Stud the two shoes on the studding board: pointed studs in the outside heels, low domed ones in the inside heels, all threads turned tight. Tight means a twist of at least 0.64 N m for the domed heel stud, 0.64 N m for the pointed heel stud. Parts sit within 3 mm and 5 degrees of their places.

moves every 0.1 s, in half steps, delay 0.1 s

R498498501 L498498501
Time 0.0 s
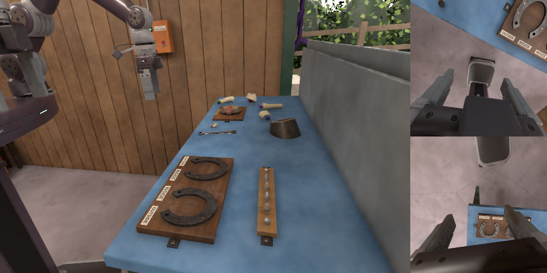C524 R418519348501600500497500600094e357428355 L455539436501600500504500400094e396447443

B503501504
B510502515
B519504530
B528507544
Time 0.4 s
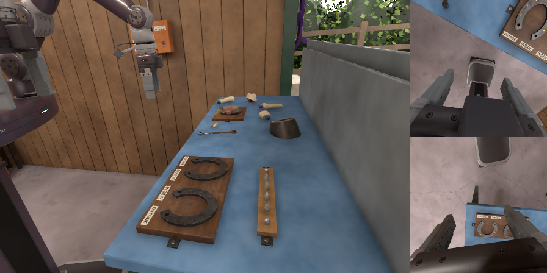C524 R421518351501600500494500600094e359428356 L456538440501600501506500400094e397447445

B536509556
B543511565
B547513572
L500500502 B549514576
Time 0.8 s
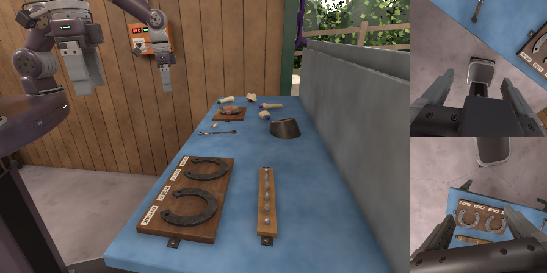C524 R444519372501600500478500597094e380428365 L464539466501600501523500403094e403447459

B548513576
B546512572
B541511564
B536510555
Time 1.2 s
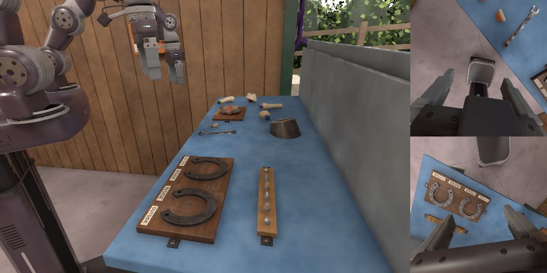C524 R470519408501600500455500589094e411428389 L467539504500600500545500411094e409447485

B528507543
B519504529
B509502514
hold
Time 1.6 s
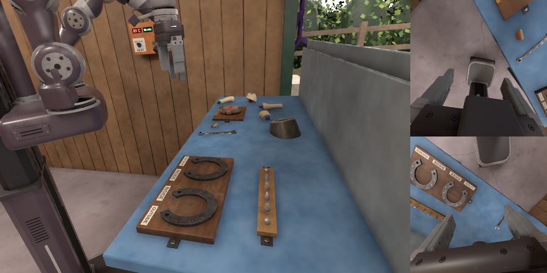C524 R477519424501600500447500585094e420428398 L466539519500600500553500415094e410447494

hold
hold
hold
hold
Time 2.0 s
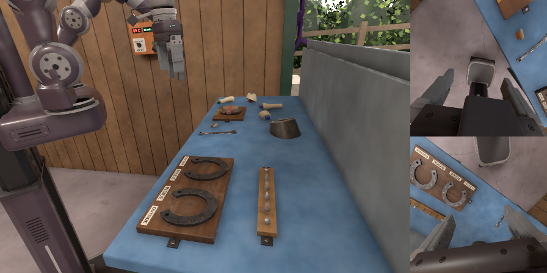C524 R476518423501600500447500585094e420428399 L465538518501600501553500415094e410447495

hold
hold
hold
R506508493500490500460
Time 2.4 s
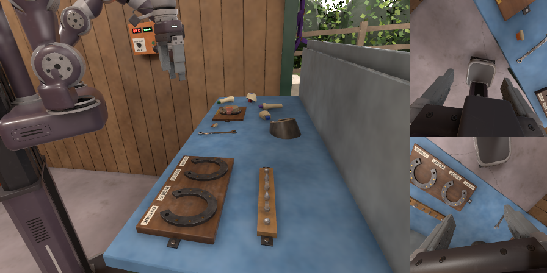C524 R477519424501600500447500585094e421428399 L466539519500600500553500415094e410447495

R519524488500478502460
R537542482500468502460
R551556475500464500471
R561568469500462498500
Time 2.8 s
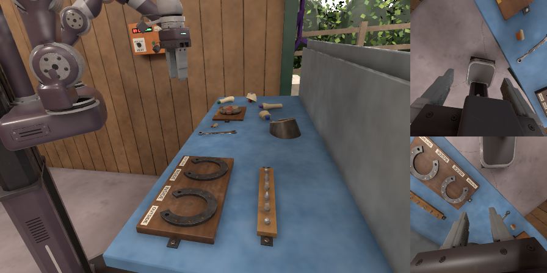C524 R483525421499600500434500575026e427429400 L465539519500600500553500415094e410447495

R566578464500462498500
R569580461500462498500
R571582461500462498500
R570580463500460498500
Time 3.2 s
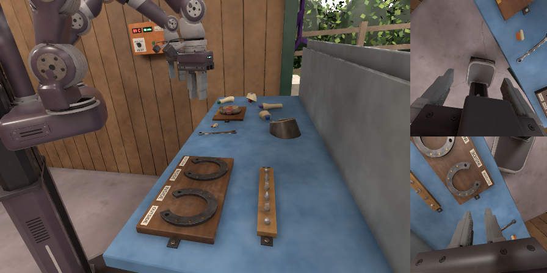C524 R499543413499600500414499551025e449439402 L465539518500600501553500415094e410447495

R570582463501460496500
R570580463499462496500
R570580463499462496500
R572580464500462498500
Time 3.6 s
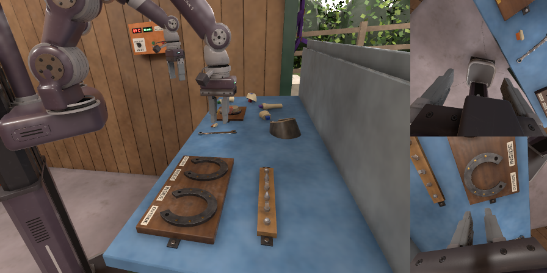C524 R512559406499600500404499529025e462449401 L466539518500600501553500415094e410447495

R573578462500462498500
R578570459499460496500
R584558458499460496500
R581540460500462498500
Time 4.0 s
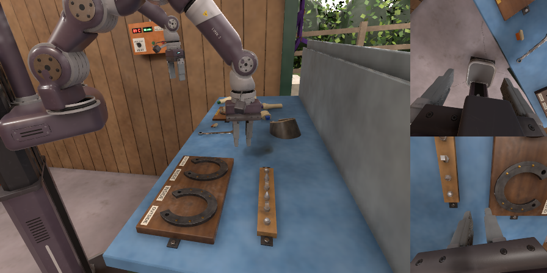C524 R528574397499600500400499500025e477466397 L466539518500600501553500415094e410447495

R573526462500464498500
R554514472501468496500
R537508482499474496500
R518500492499486496500
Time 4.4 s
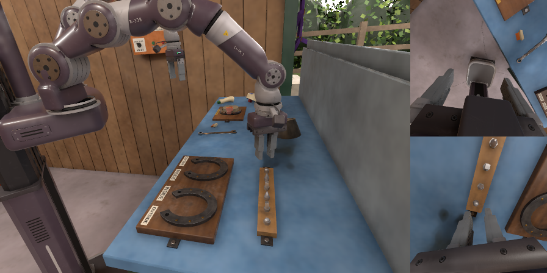C524 R542580390499600501403499476025e485481392 L466539518500600501553500415094e410447495

hold
hold
R498498500500500500500
hold
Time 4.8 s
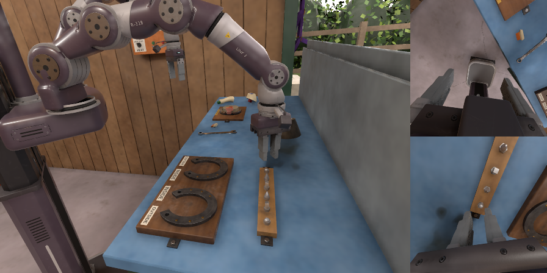C524 R543580390500600500404500472025e486483392 L465539518500600501553500415094e410447495

hold
hold
hold
R495494503
R493494503
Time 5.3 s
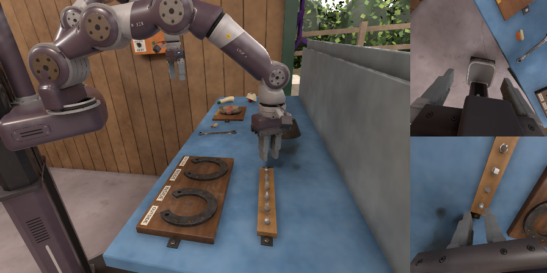C524 R543580389500600500404500472025e486483392 L466539518500600501553500415094e410447495

hold
hold
hold
R493510496500498500500
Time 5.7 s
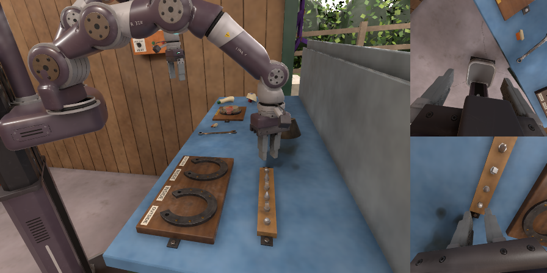C524 R543580390500600500404500472025e486483392 L466539518500600501553500415094e410447495

R490524491
R489532493
R494532499
R498532501
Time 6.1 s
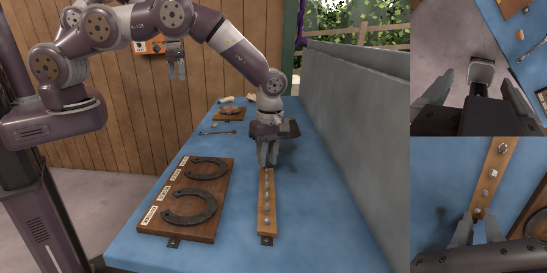C524 R542585388500600500404500471025e486485391 L466539518500600501553500415094e410447495

R498530501
R498520500
R496508499
R498500500
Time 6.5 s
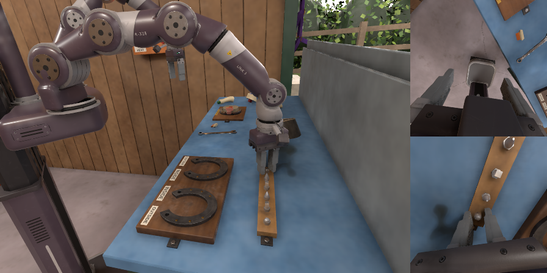C524 R542591388500600500404500471025e488490391 L466539518500600501553500415094e410447495

R498498501
hold
R496498501500500500475
hold
